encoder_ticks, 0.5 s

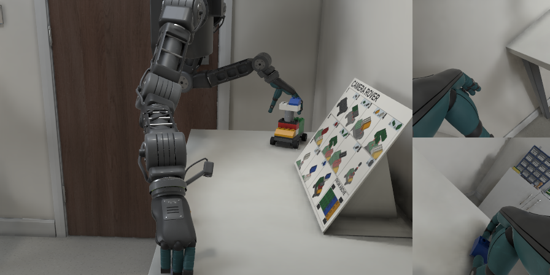R joints -4 45 62 49 24 -49 -2, 206 -932 6, 2 -5 -100, 37 -93 5, 17, tips 17 22 108, 18 64 108, 6 43 71, -10 40 63. L joints -27 11 -4 139 1 -74 11, 360 232 41, 1 0 -100, -100 0 -1, 96, tips 15 12 123, 21 -106 124, 4 -106 125, -13 -107 122. Torso joints 304. Base. Camera 359 -1556 449, -17 94 -29, 98 18 1
1997,2561,2757,2608,2323,1489,2029,17,17,22,108,18,64,108,6,43,71,-10,40,63,1737,2172,2007,3630,2061,1207,2174,96,15,12,123,21,-106,124,4,-106,125,-13,-107,122,304,0,0,2048

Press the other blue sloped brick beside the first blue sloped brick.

1995,2562,2759,2615,2323,1483,2031,1,17,29,105,20,55,105,6,43,67,-10,40,58,1737,2172,2007,3630,2061,1207,2174,96,15,12,123,21,-106,124,4,-106,125,-13,-107,122,304,0,0,2048
